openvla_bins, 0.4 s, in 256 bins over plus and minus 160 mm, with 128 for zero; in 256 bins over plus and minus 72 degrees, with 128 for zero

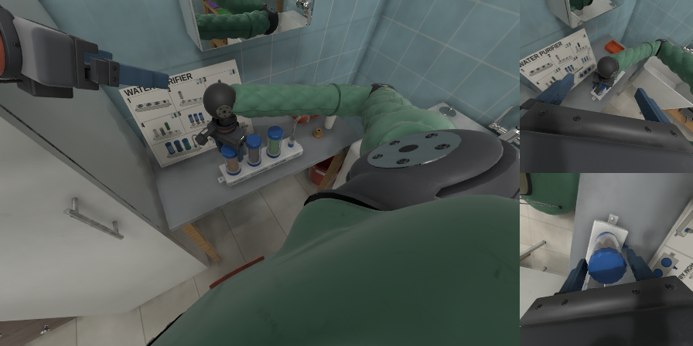R -100 -68 680, 0 55 84, -86 -43 28, 70. L -192 -154 294, 40 -26 88, 87 41 -27, 110. Camera 665, 0 -55 -83

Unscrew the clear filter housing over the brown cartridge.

128 128 128 128 128 128 70 128 128 128 128 128 128 255
